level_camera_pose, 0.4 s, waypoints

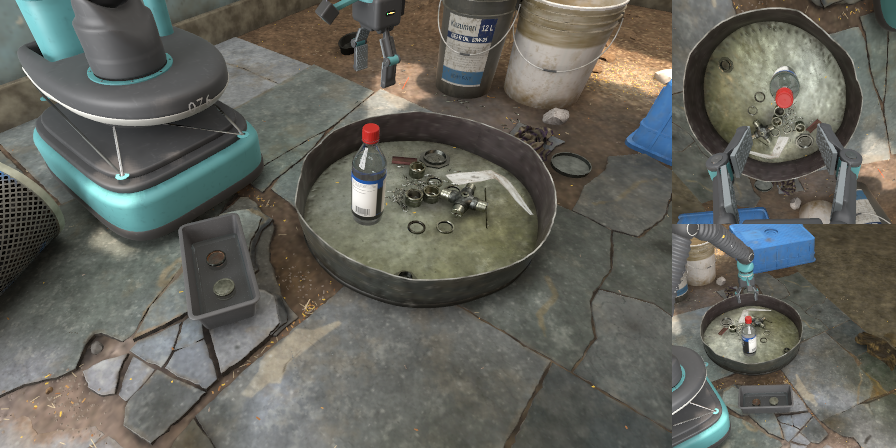R 61 347 717, 1 100 -1, -54 1 84, 70. Camera 725, -2 72 70, 100 2 0
R515587429501600499446501584070

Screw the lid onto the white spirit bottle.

done
